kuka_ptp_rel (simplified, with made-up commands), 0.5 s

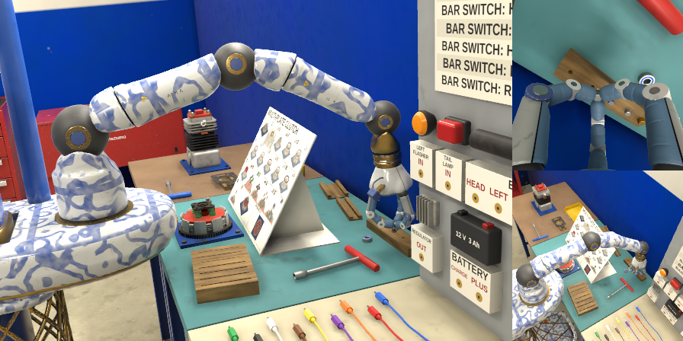R joints 5 67 -13 55 16 54 -118, 695 -116 850, 11 0 -99, -17 99 -2, 6, tips 0 -11 132, 10 6 132, -9 6 132. Torso joints 576. Base. Camera 104 -1188 1355, 24 93 -28, 96 -28 -9

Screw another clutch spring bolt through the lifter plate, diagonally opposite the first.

PTP_REL {A1 -0.56, A2 -18.45, A3 0.17, A4 34.57, A5 1.59, A6 -15.62, A7 -7.38}
GRIP(0.0)
